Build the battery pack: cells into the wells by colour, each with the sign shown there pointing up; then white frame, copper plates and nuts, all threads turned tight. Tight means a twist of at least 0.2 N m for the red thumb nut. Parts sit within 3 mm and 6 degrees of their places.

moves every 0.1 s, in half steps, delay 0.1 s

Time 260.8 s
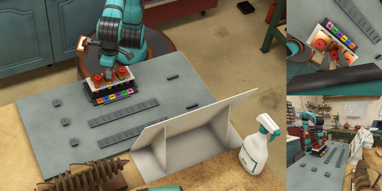C550 R481828555500600500469500405025

R501500502500646500500
R501500502500646500500
R501500502500632500500
R501500502500592500500
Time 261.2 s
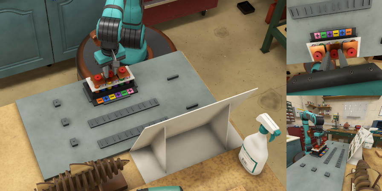C550 R481828555500600500410500457025

hold
hold
R501500502500504500500
hold
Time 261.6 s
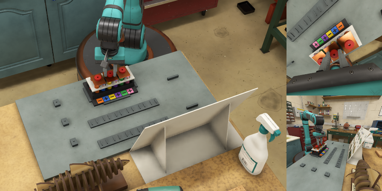C550 R481828555500600500400500496025

hold
R501498502500454500510
R501498502500408500508
R501498502500370500500
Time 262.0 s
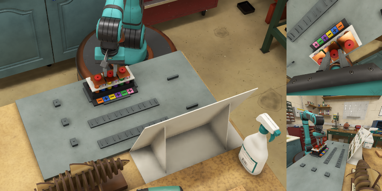C550 R481828555500600500400500494034

R500498502500356500500
R500498502498354500500
R501498502498354500500
R501496502498354501500
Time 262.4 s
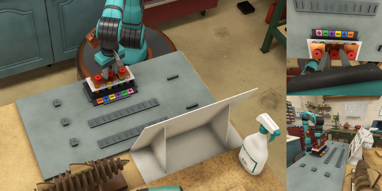C550 R481828555500600500431501427033

R501496502500354502500
R501498502500354502500
R501498502500354500500
R501498502500354500500
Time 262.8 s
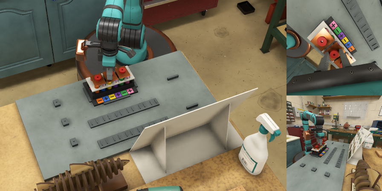C550 R481828555500600500496500400033

R501496502498354500500
R500498502498354500500
R500498502498354500500
R500498502500354500500
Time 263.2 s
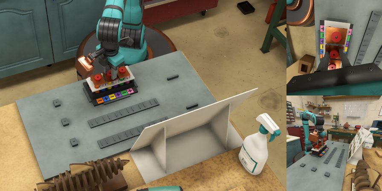C550 R481828555500600500577500436033

R501498502500354500500
R501496502500354500500
R501496502498354500500
R501496502498354500500
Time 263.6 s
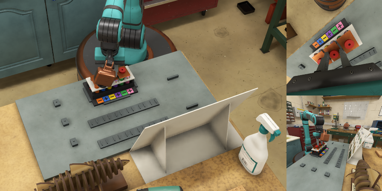C550 R481828555500600500600500502033

R501498502500354500500
R501498502500354500500
R500498502500354500500
R500498502500354500500
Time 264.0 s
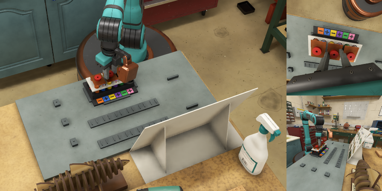C550 R481828555500600500559500581033

R499498504500354500500
R501498502500354500500
R501498502500354500467
R501496502500410500500
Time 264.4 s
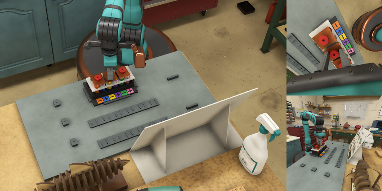C550 R481828555500600499481501598033

R501498502502498500500
R501498502502582500500
R501498502500628500500
R501498502500644500500
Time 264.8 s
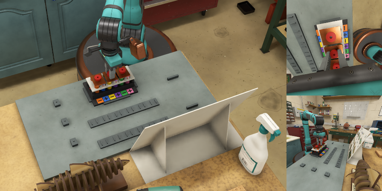C550 R481828555500600500460500591023

R501498502500646500500
R501498502500646500500
R501498502500646500500
R501498502500646500500
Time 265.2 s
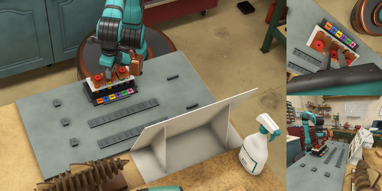C550 R481828555500600500538500593023

R501498502500646500500
R501498502500646500500
R501498502500646500500
R501498502500646500500
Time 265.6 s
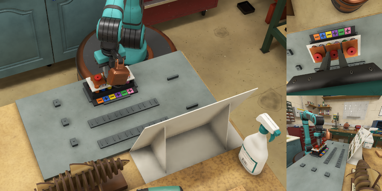C550 R481828555500600500593500536023

R501498502500646500500
R501498502500646500500
R501498502500646500500
R501498502500646500500
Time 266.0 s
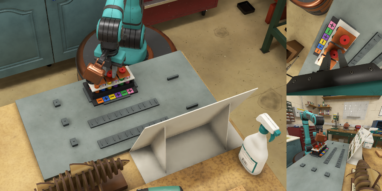C550 R481828555500600500590500456023

R501498502500646500500
R501498502500646500500
R501498502498646500500
R501498502498646500500
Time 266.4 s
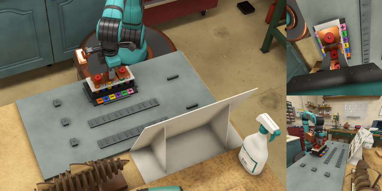C550 R481828555500600500539500408023

R501498502500646500500
R501498502500646500500
R501498502500648500500
R501498502500648500500
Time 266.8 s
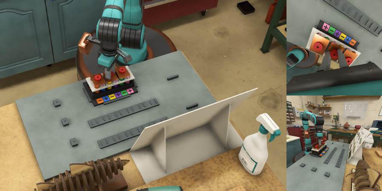C550 R481828555500600500451500413023

R501498502500646500500
R501498502500632500500
R501498502500592500500
hold
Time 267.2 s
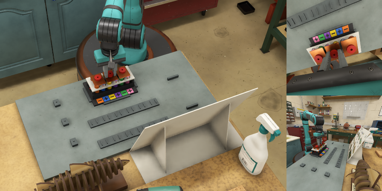C550 R481828555500600500403500476023

hold
hold
hold
R501498502500454500510
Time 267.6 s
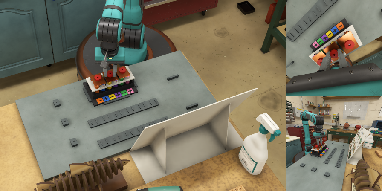C550 R481828555500600500400500497023

R501498502500410500500
R501498502500370500500
R500496502500358500500
R500496502498354500500
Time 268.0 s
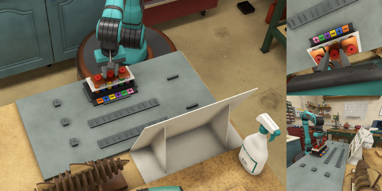C550 R481828555500600500405500469033

R500496502498354500500
R501498502498354501500
R501498502500354502500
R501498502500354502500
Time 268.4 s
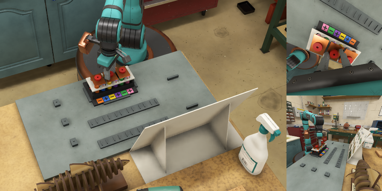C550 R481828555501600500457500410033

R501498502500354500500
R501498502498354500500
R501498502498354500500
R501496502498354500500
